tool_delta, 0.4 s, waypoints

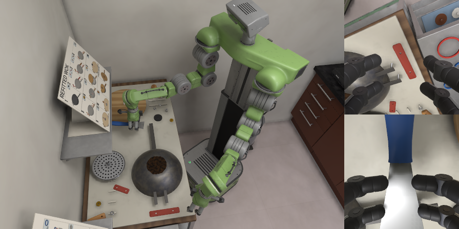R -198 1202 881, -1 100 0, 3 0 100, 23, tips 18 -21 130, 18 18 129, -18 26 130, -18 -27 130. L 128 1095 375, -19 98 6, -27 0 -96, 48, tips 18 32 147, 18 -31 147, -18 -31 147, -18 32 147. Base. Camera 1327, 2 78 63, 100 -2 0

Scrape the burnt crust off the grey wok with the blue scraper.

R477410496506514478498t500501500i500498499m500497500r500505499 L500500500504498520531t500515500i500484500m500484500r500515500 B500500500
